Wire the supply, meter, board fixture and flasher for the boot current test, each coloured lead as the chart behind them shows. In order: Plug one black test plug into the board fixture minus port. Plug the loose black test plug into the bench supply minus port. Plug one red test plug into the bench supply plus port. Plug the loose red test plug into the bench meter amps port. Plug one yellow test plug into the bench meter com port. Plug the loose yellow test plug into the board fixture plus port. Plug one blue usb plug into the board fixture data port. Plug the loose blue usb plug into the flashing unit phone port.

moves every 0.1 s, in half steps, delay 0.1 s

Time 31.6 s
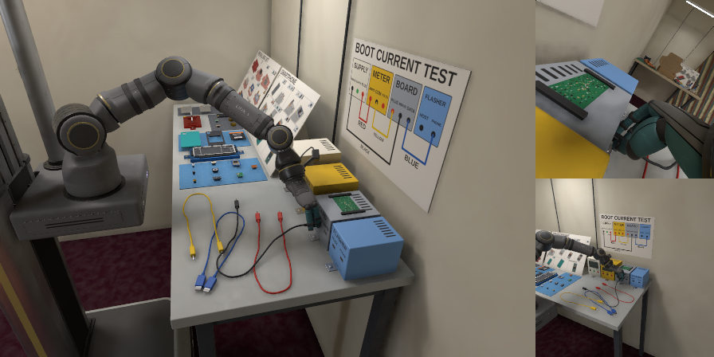C529 R531621415529596499518494402008t511529605i518549606m501549606e443550469

R500500500t501499500i500502500m499502500
Rt501499499i500502499m499502499
Rt501495499i500506499m500506499
Rt501494500i500506500m502506500
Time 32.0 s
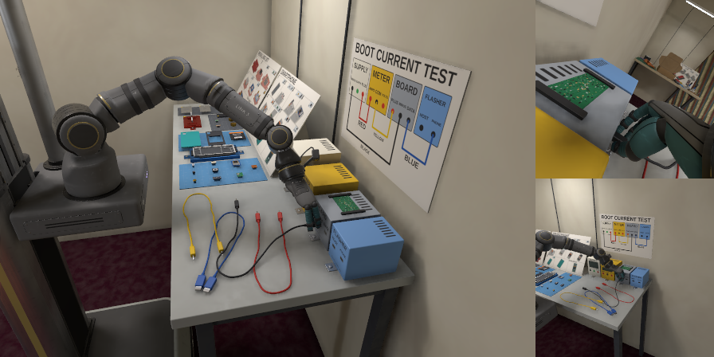C529 R530621415529596499517494402012t512527604i519551605m499552605e443550469

Ri499504500
Rt501498500m502502500
Rm502500500
Re500494494
Re501488489
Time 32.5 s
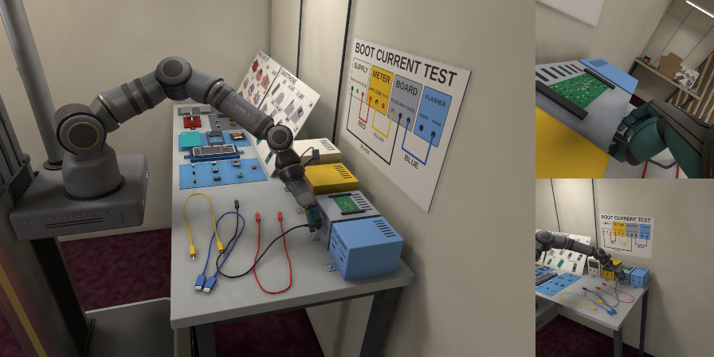C529 R530622415529596499517494402022t513522604i518556605m502557605e443550469

R496494498m501500500
R489482497500498500500
R477466499500492497500
R462450500500480497500e458442513
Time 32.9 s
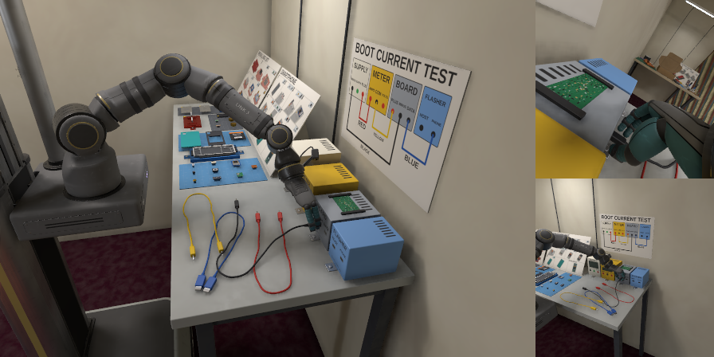C529 R530621415529596499518494402022t513522604i518556605m503557605e442547468

R446448506502466496500e442418504
R437464520500446497500e432400478
R436482531500436500500
R450496532500444500500
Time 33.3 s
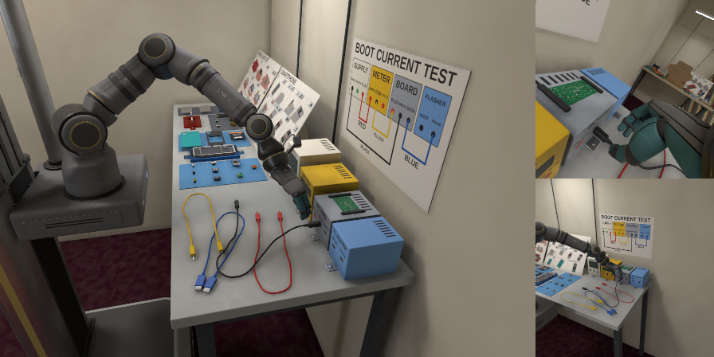C529 R522612417531595505536493407022t513522604i518556605m504557605e433534469

R466498522500460500500
R477498516500472500500
R481498512501476501500
R482498513501476501500
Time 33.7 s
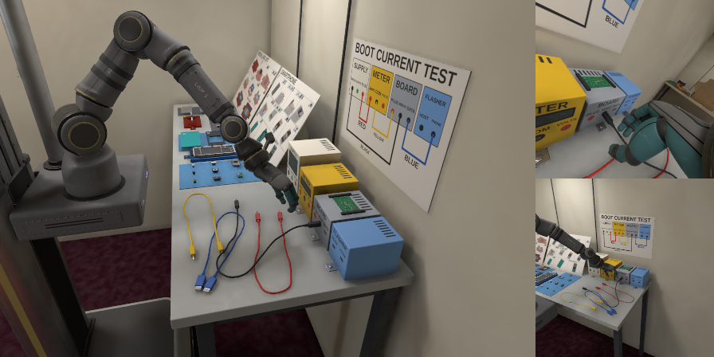C529 R514612422528595513562492422022t513522604i518556605m504557605e425522459

R482498510500478500500
R480496513500474500500
R472496520500466500500e476482476
R462498526501454501500e477478483
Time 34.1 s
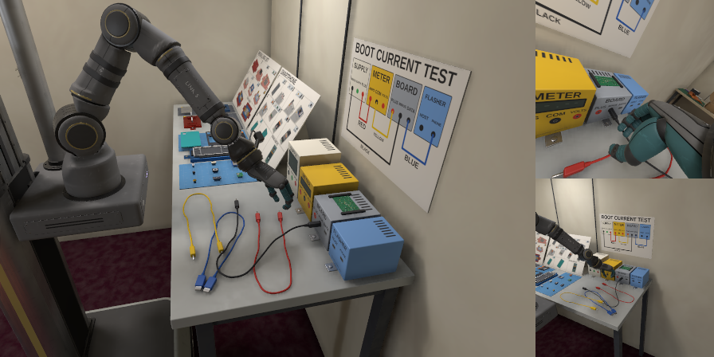C529 R510612424526595516572492431022t513522604i518556605m504557605e422519454

R451502536504442502500e482474492
R435512548504428504500e478484493
R428506552503420506500e478488496
R427504553500418503500e485494508
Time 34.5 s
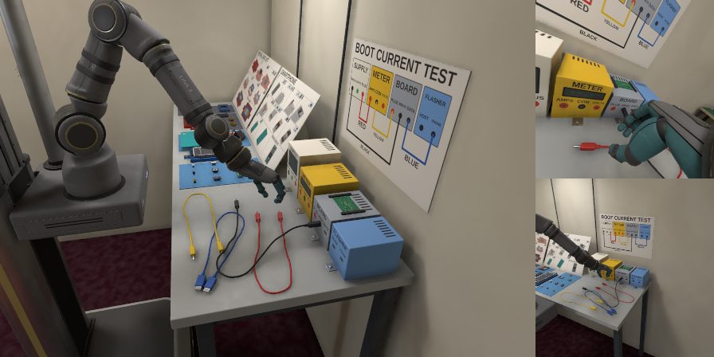C529 R503611429520595524589492456022t513522604i518556605m504557605e418515451

R424512553501420501500e499504520
R425524551501434501500e508512533
R432532548501450501500e516518542
R447530537500466500500e518520543
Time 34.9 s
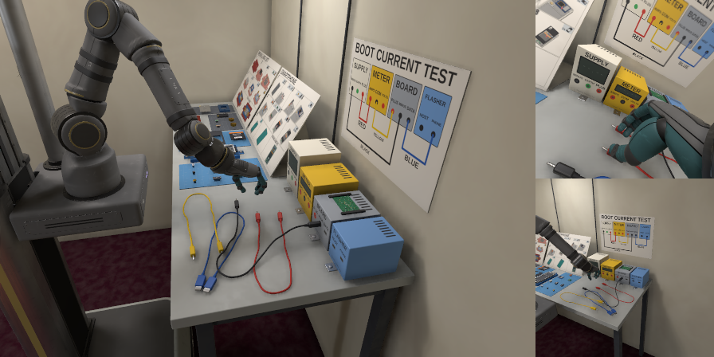C529 R489613439506595530600493501022t513522604i518556605m504557605e416515454

R463524525500480500500e516520539
R482514513500490500500e510516526
hold
R500502500
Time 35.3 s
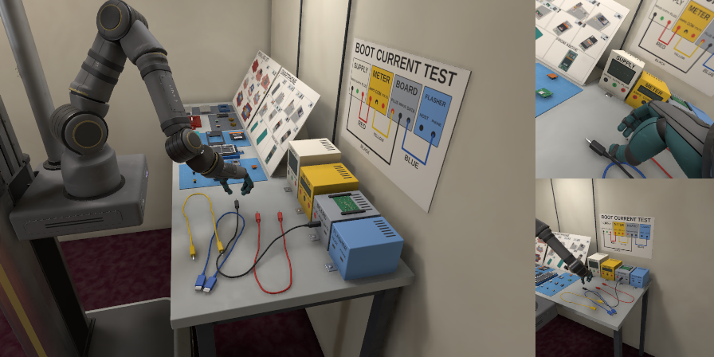C529 R481617444502595531598493517022t513522604i518556605m504557605e419518461

hold
hold
R500510506497504500500
R497522511493506498500
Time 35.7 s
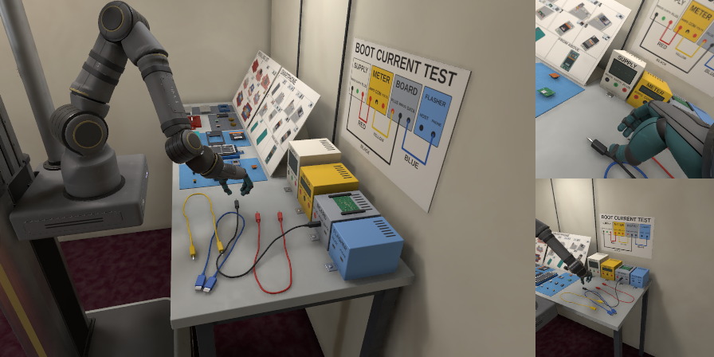C529 R481618444501595531598493517022t513522604i518556605m504557605e419519461

R495540518490510498500
R495550521487512498500
R496550517
R497542511494506500500e521534538
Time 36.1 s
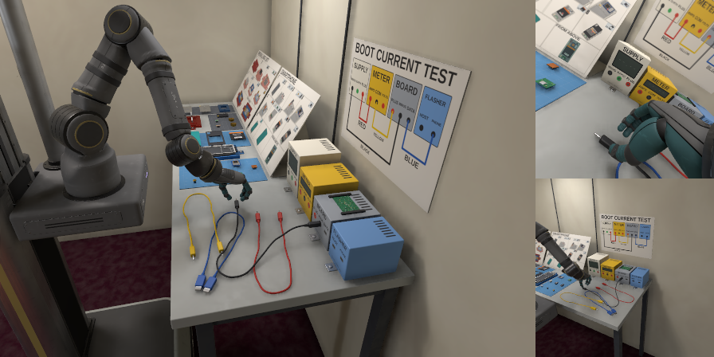C529 R480625447504597525599493511022t513522604i518556605m504557605e420521466

R498526504e516526526
hold
hold
hold
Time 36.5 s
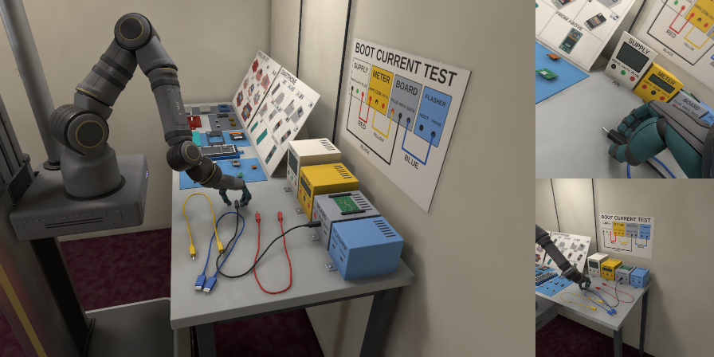C529 R480629448505597524599493510022t513522604i518556605m504557605e422526471

hold
R501502499
R501504499e505512514
R501506499e506518519
R500506500e506520522
R501506499e505514514
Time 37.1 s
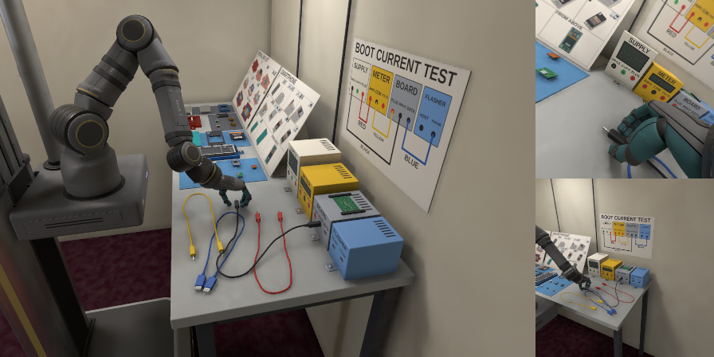C529 R480630448505597524599493510022t513522604i518556605m504557605e423528473

R501506499
R501500499
Rt500507499i500495499m500498500
Rt500514497i500491498m500496499
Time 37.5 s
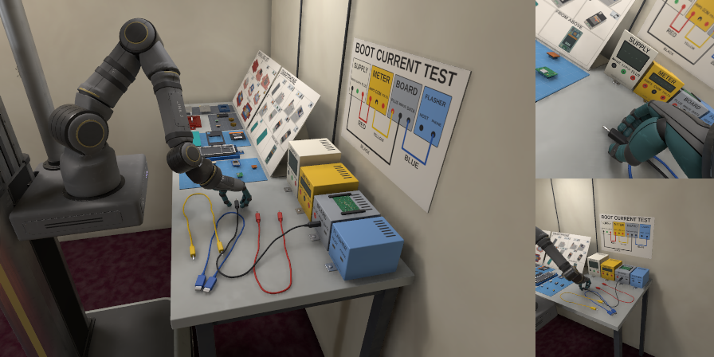C529 R480630448505597524599493510022t513522604i518556605m504556605e423529474

R500500500t501516495i500490497m500494498
Rt501512496
Ri499492498m500496499
Rt501508498i499493498
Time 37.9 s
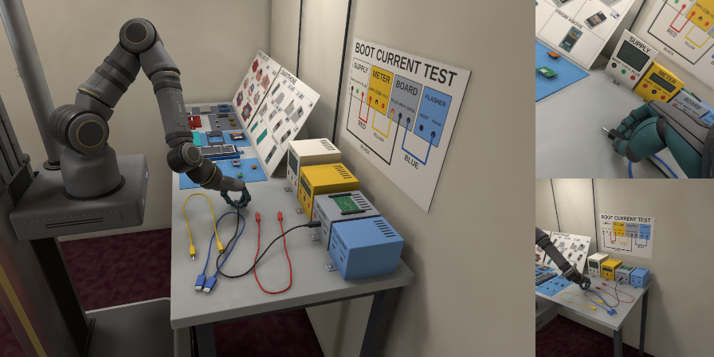C529 R480630448505597524599493510008t513531602i518551604m504553604e423529474

Rt500504499i500495499m500497500
Rt501508498i500493498
Rt501509497m500497499
Rt501511496i500492497m500496498
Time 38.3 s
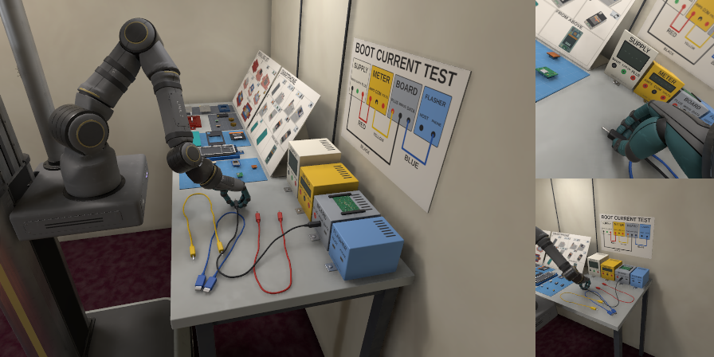C529 R480630448505597524599493510009t513530603i518550604m504552605e423529474

Ri500491497
Rm500496499
hold
Rt502511496i499492497
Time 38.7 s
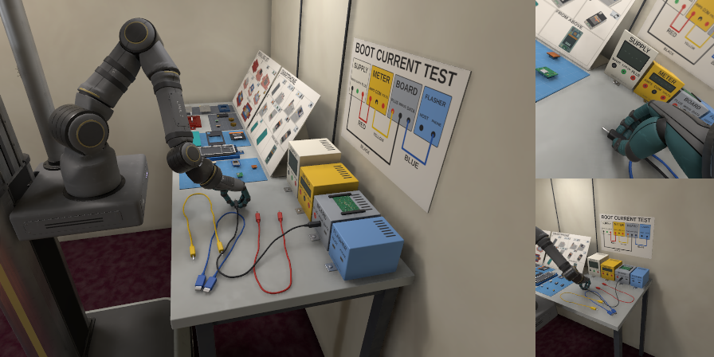C529 R480630448505597524599493510008t513530603i518550604m504552604e423529474

hold
hold
hold
hold
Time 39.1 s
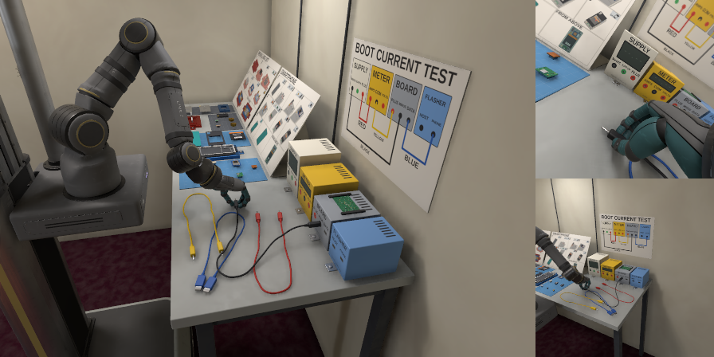C529 R480630448505597524599493510008t514530603i518550604m503551605e423529474

Rt501511496
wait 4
R501486499502502509500
R503468500505506520500
R506442500507510534500
R508424500509518543500
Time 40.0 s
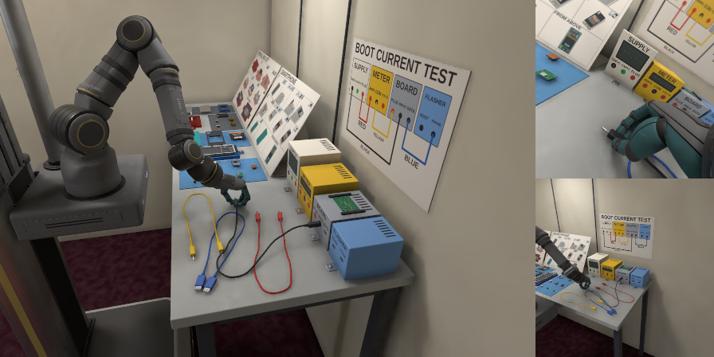C529 R480628449500597525600498508008t514530603i518550604m503551605e421526472

R514422506508532544500
R522434518507546537500
R528460537506560524500
R533484548502568511500
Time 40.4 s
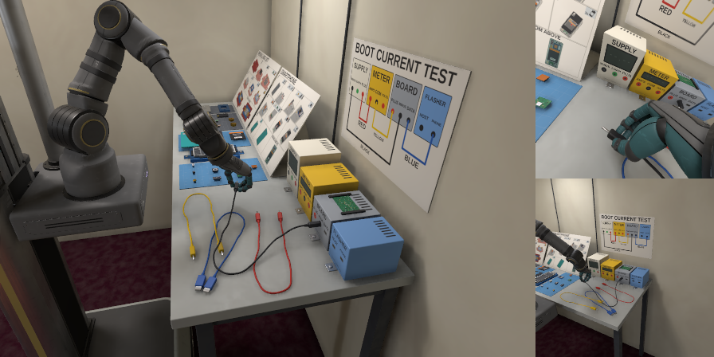C529 R481615450481593532597523492008t514530603i518550604m503551605e413519468

R530498548501564504500
R525502542500554500500
R518502532501544499500e479574590
R514500522501528499500e483610607
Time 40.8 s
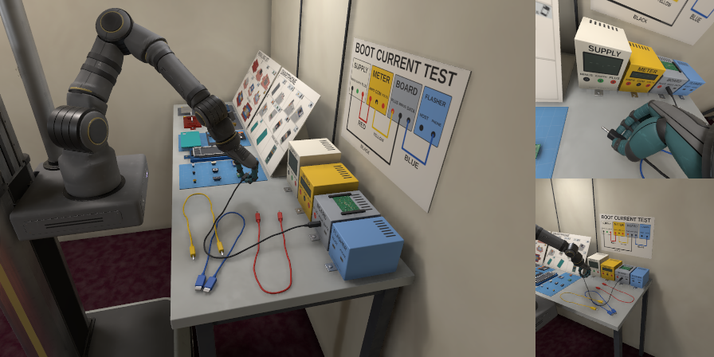C529 R487613459489592539586528457008t514530603i518550604m503551605e408525480

Re490598584
hold
hold
hold
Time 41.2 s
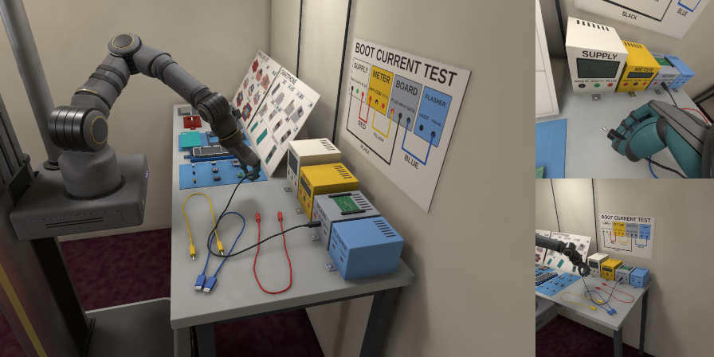C529 R489613462495592540580528447008t514530603i518550604m503551605e405540494

R500500500
hold
hold
Re499518511
Re500532518
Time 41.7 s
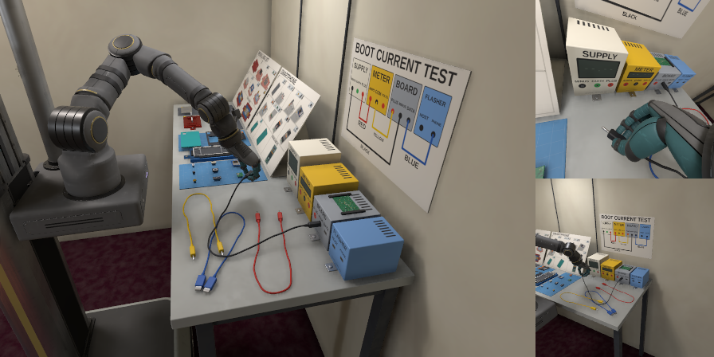C529 R489613462495591540580528447008t514530603i518550604m503551605e405540494

Re502544523
R510500499497500494500
R521504502494498487500
R529504506487496480500e493514507
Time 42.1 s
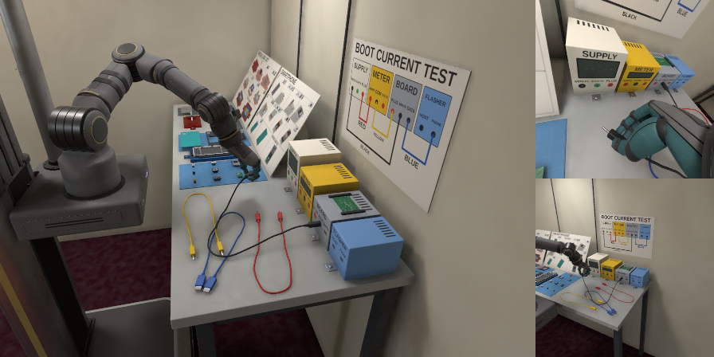C529 R489614462495592540580527447008t514530603i518550604m503551605e405546498

R535506509484494474500e486502505
R538504512479496471500e479494503
R535502512477498469500
R528496513474502472500
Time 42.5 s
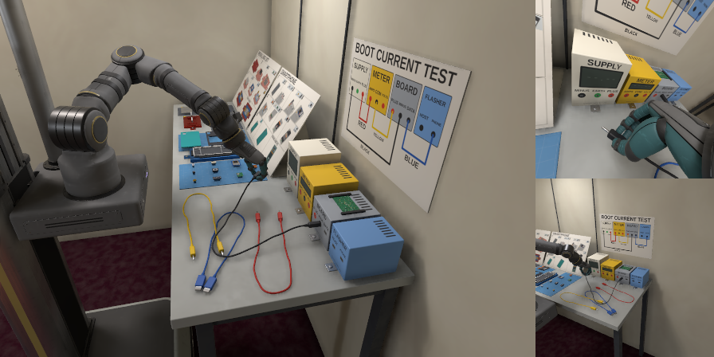C529 R495615463508595531585510448008t514530603i518550604m503551605e403547499

R519494512473504473500
R509490510471506477500
R501490504473508479500e468462488
R500508497478506485500e513374434
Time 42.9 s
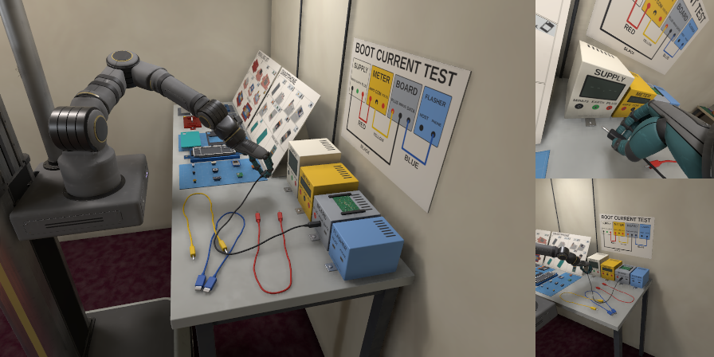C529 R499614465524596515584488447008t514530603i518550604m503551605e397552502

R496508501483506491500e553316371
R491484508485508495500e556330344
R488464511485508495500e528394385
R487468506486508496500e503454444
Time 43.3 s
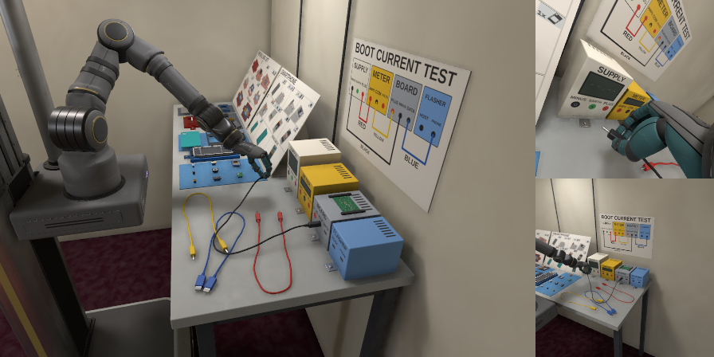C529 R499614465531595503580475445008t514530603i518550604m503551605e402527485

R483480502483510496500
R472480501479512498500
R460476501473514500500
R452474500470516503500e473492497
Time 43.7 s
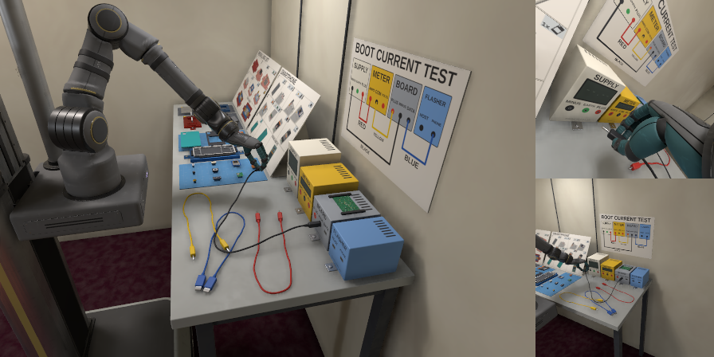C529 R496609466534594491576467444008t514530603i518550604m503551605e401521478

R463482501480518505500e481498503
R486496505498518504500
R510510508515518505500
R524518511527518506500e522512510
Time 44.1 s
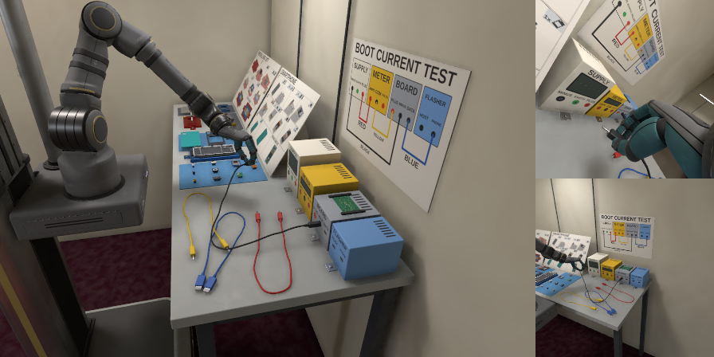C529 R489606466530592476571462441008t514530603i518550604m503551605e398520477

R528520513529520506500e525514513
R528520516532522506500e528516513
R529522514532522506500e531514507
R530522516532522506500e534514505
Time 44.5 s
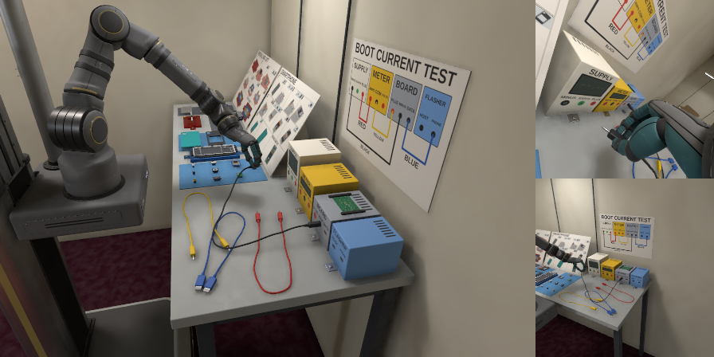C529 R493610469524597491562477425008t514530603i518550604m503551605e404523480

R529522514532522506500e534514502
R528522516534522505500e533514500
R528522513534522505500e534514499
R529522514534520505500e536514498
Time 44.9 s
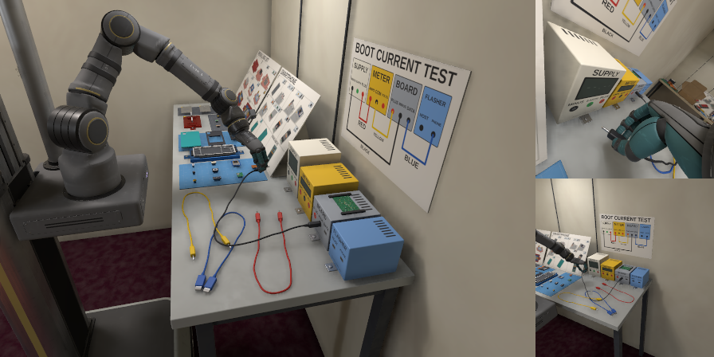C529 R497614472521598505553493416008t514530603i518550604m503551605e409525480

R528522513532520506500e536514498
R528522513531522504500e536514495
R525522513529520506500e533516495
R524520511528518504500e529516496
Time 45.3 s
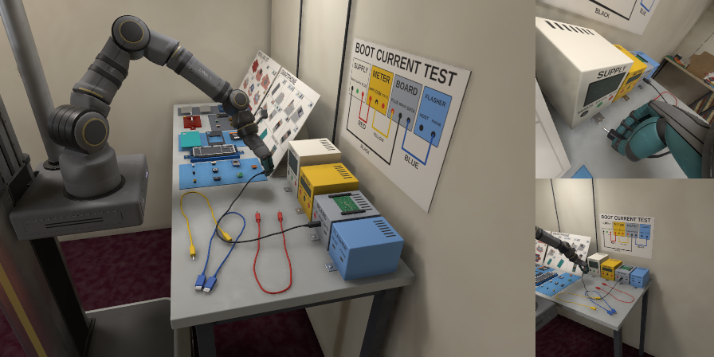C529 R502618476520596522541512410008t514530603i518550604m503551605e415528480

R518516511522514504500e521514500
R514510506515510502500e514510501
R508506503508506500500
hold
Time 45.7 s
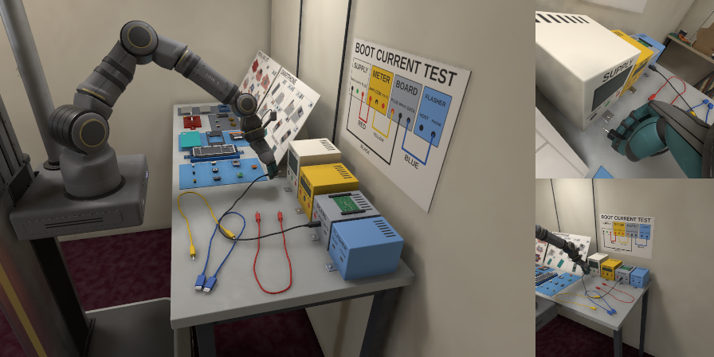C529 R506621478520592533532526409008t514530603i518550604m503551605e419530480

hold
hold
R501498499500504503500
R503498500500510506500e504512510
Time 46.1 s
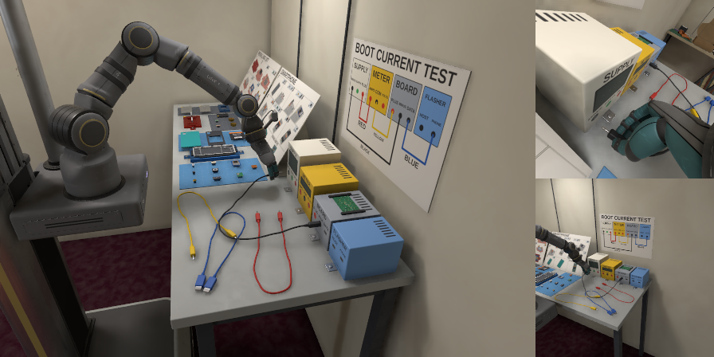C529 R506622478520592534531527409008t514530603i518550604m503551605e420531480

R506496500500514508500
R508496503498518510500e510530523
R510496502498520513500e512538525
R510498502496518514500e514542525
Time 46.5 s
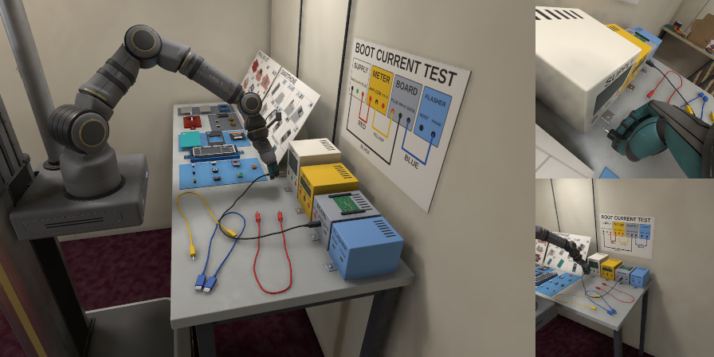C529 R507621479519593532523528407008t514530603i518550604m503551605e421533482

R510498502497516511500e516536518
R510498502497514508500e515530511
R511498503e512524508
R513498502e508520506
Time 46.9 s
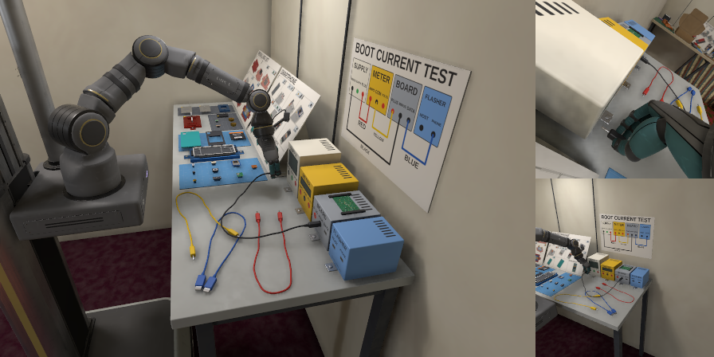C529 R509621479516595528511527404008t514530603i518550604m503551605e423540485

R511498501e507516507
R511500501e505514506
R511500501e506512503
R510500502
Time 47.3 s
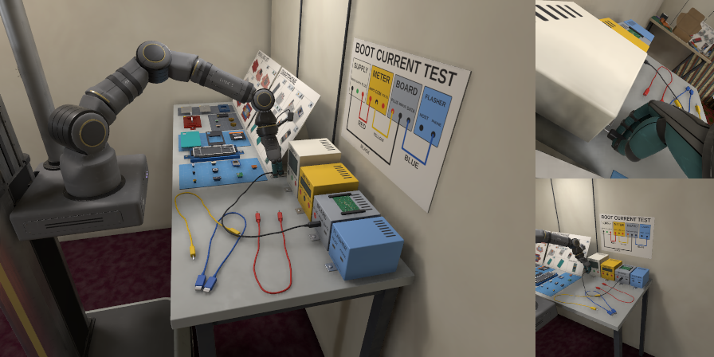C529 R511621480515595528509527404008t514530603i518550604m503551605e425543487

R508498500
hold
hold
R501500499
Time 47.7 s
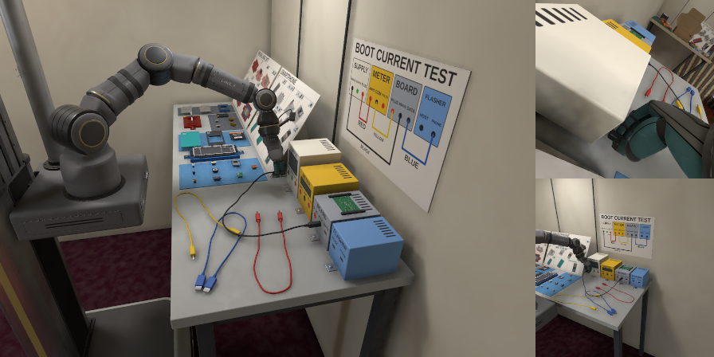C529 R512621480515595528509527404008t513530603i518550604m503551605e426545487

hold
Rt500500501i500500501m500499500
R503500500501502499500t501511497i500493498m500496499
R506500500501504499500t503523489i499485493m500492496
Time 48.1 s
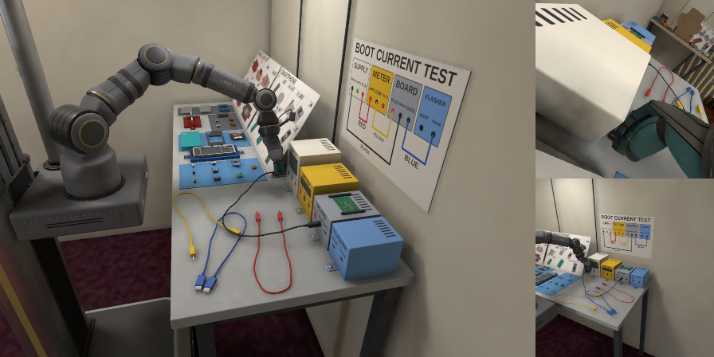C529 R512621480515595528509527404009t513530603i518550605m503551605e426545487

R506500500501506499500t504527486i499482491m501490495
R506500500500506500500t505529484i499480490m501489495
R507500502500506500500t505530483i500479490
R508500500501506499500
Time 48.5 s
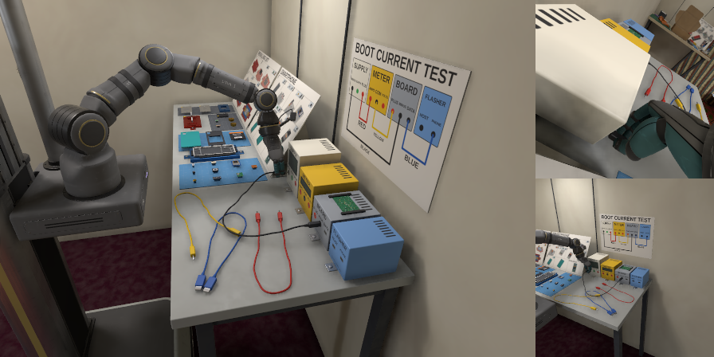C529 R512621480516595528506527404006t512532603i517550604m504551605e426545487

R510500502501506499500
R513500502501506499500m500488494
R514500504500506500500
R517500504500506500500
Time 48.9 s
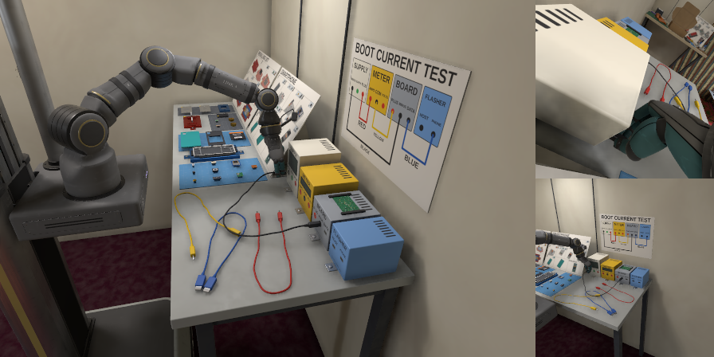C529 R513621481518594528503528404006t511532603i517550605m503551605e427546487

R518500505499506499500t508528484
R521500505499506499500
R522500507500506500500
R521500508501506499500
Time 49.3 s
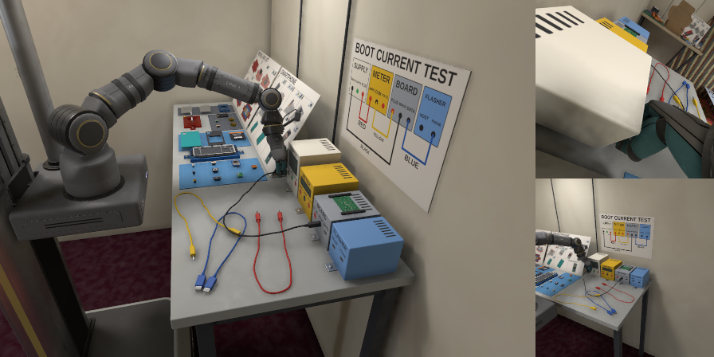C529 R515621481518595526499527404006t508533602i517550605m502553605e429549486

Rt511527485i500478489m502485493
R510500505
R503500503501496499500
R499500501502492496500
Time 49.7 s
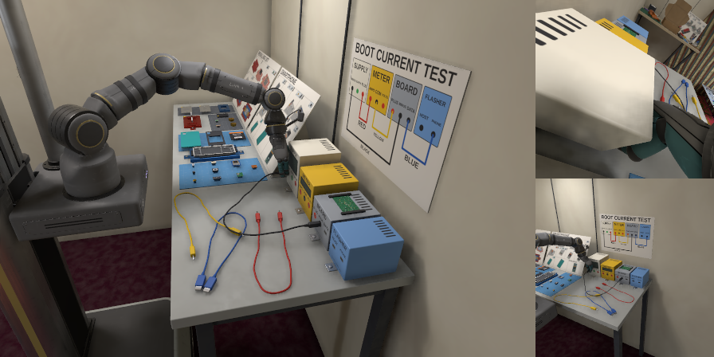C529 R516621481519595526496527404006t508534602i517550605m505553605e431551486

R492500500502490496500t513526485m499484492
R489498497502490496500
R490498498
R492498497500496500500
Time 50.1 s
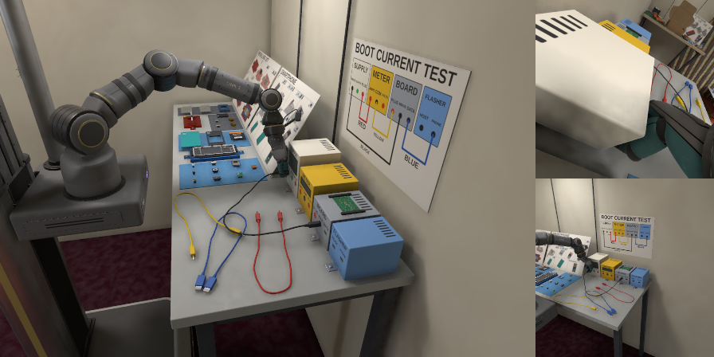C529 R516621481520594527502528404006t511533602i517550605m505552605e428548487

R493498498
hold
hold
R499498499500500500500
hold
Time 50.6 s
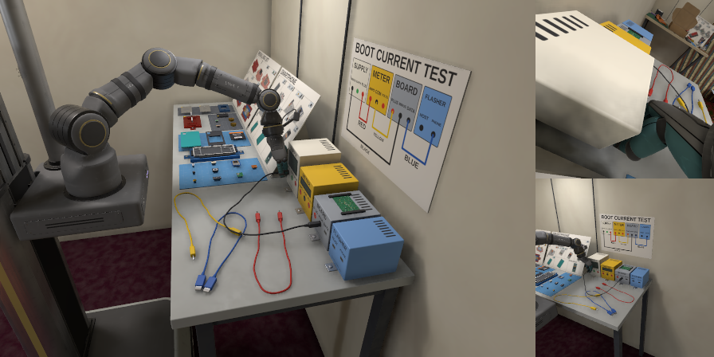C529 R515621481520594528504527404006t512533603i517550605m504552605e427547487

hold
hold
R499498499500500500500
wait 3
Rt507521490i500484493m500490495
Rt502506498i500495499m500497499
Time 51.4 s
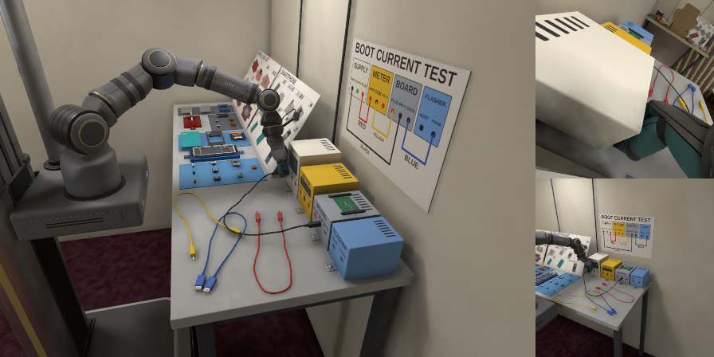C529 R515621481520594528505527404006t512532603i517550605m504552605e427547487

Rt500499500i499501500m500501500
Rt500499500i499501500m500501500
Rt500499500i499502500m500501500
Rt500498500i499502500m500502500
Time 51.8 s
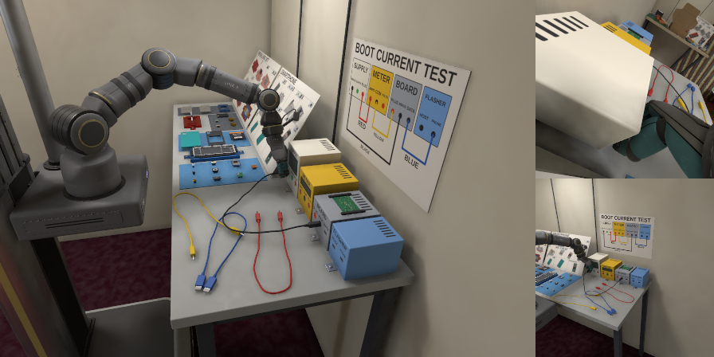C529 R515621481520594528504527404011t512530603i518553605m505554606e427547487

Rt501496499i499504499m500504499
Rt500497500i500503499
R501500499t500498500i500501500
Rt500496501m499499500
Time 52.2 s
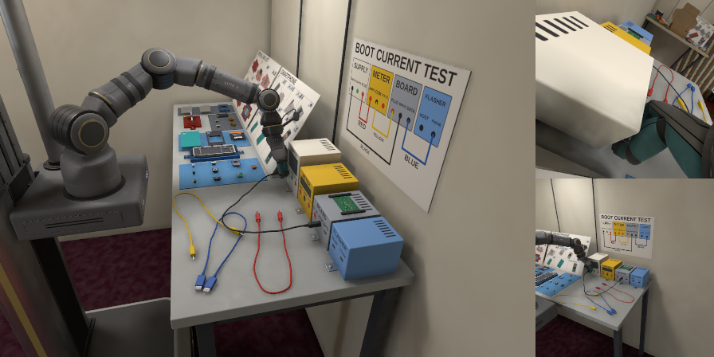C529 R515621481520594528504527404018t512527603i517556605m505558605e427547487

R500498497i501500500
R493492495494496497500t501496501
R486486494486490494500i501501500
R481476491476480489500t500498501
R479468486467472484500
